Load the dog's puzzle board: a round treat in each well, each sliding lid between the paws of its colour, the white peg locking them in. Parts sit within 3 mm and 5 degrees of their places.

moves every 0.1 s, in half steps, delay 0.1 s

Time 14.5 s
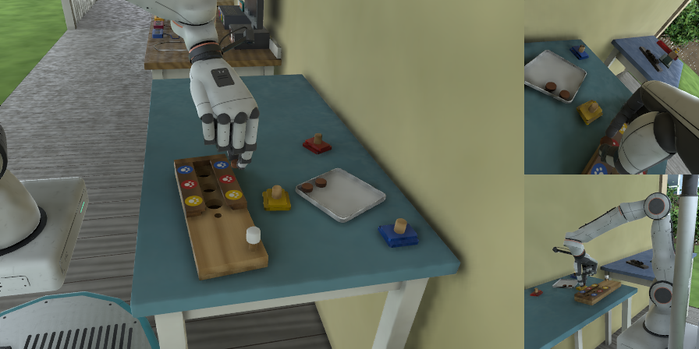C533 R486600429501600500546500411004t522549675i522585677m509564590r485561580l468560573e385496407

R419516519501528504500
R447524512501518504500
R474528505500508506500
R493520501
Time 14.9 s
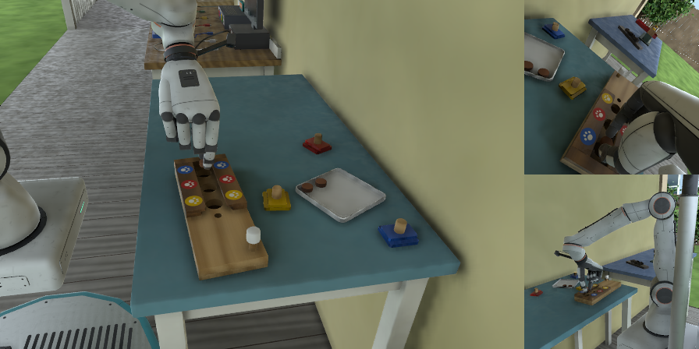C533 R472604432501600500531500405004t522549676i522585677m509564589r485561580l468560573e381496406

R499508499t501504499i500497499
Rt501501500i500499500m500499502r500499501l501499501
R499498499500500500500m500499503r500499502l502498502
Rt500502500m500499504r500499503l501498503
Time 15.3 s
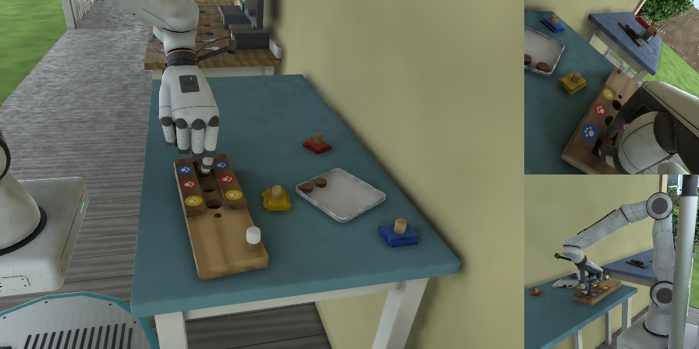C533 R471606432499600500530500405005t522549676i522586678m509564590r486560581l469559573e383496407

Rt500502500l501500501
R500502500t500501500i500499500m500500499r500500499l500501499
R500504500t500499500i500501500r500501498
Rm500501498
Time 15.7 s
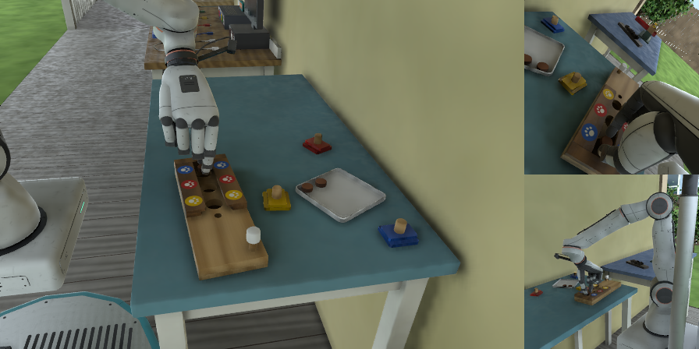C533 R471606432499600500530500405005t522548676i522587678m509563592r486560582l469559574e383496407

Rt500498500i500502500l500500499
Rt500497500i499502500
R500496497t500492500i499506500m500499502r500499501l500499501
R500494497t499488500m500498507r500498506l501497504
